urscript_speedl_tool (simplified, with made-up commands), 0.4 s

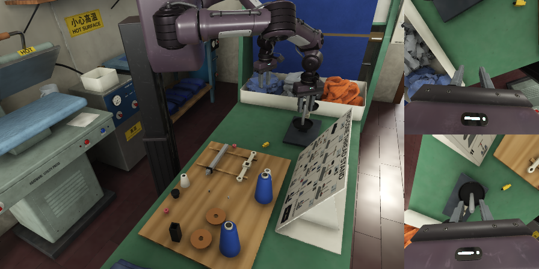R 387 575 964, 0 100 0, -99 0 -13, 35. L 262 555 1205, 0 100 0, -85 0 -53, 36. Base. Camera 756, -5 57 82, 100 9 0

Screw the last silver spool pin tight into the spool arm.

right: speedl(in_tool([0.000, 0.001, 0.001, -0.01, 0.00, -2.08]), a=5)
right: rq_move(173)
left: speedl(in_tool([0.000, 0.000, 0.000, 0.00, 0.00, 0.00]), a=5)
left: rq_move(173)
set_base([0.000, 0.000, 0.000])
